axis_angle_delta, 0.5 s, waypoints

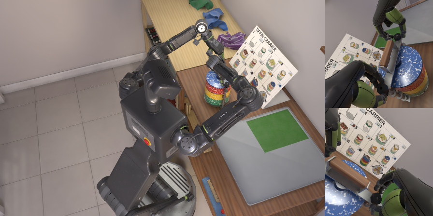R 498 -48 1040, -1 -1 -100, 91 -42 -1, 30, tips 16 23 124, 24 68 125, 7 68 126, -10 43 56, -22 41 51. L 573 113 1042, 0 0 -100, -31 95 0, 20, tips 15 -29 125, 24 -65 125, 6 -63 125, -10 -42 59, -22 -41 53. Base. Camera -470 -662 2286, 38 47 -80, 74 -67 -4

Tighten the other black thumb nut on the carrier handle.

right position: 0.0 -0.1 -0.2; rotation: 0.02 0.00 1.00 45.0; gripper: 1.9; thumb: -0.1 0.4 0.0; index: 0.0 -0.5 0.0; middle: 0.0 -0.7 0.0; ring: 0.0 -0.2 1.0; little: 0.1 -0.2 0.8
left position: 0.0 0.0 0.0; rotation: 0.10 0.74 0.67 0.2; gripper: 0.4; thumb: 0.1 -0.5 -0.1; index: -0.1 0.2 -0.1; middle: 0.0 0.2 -0.1; ring: 0.0 0.0 0.1; little: 0.1 0.1 0.1
base: 0.0 0.0 0.0
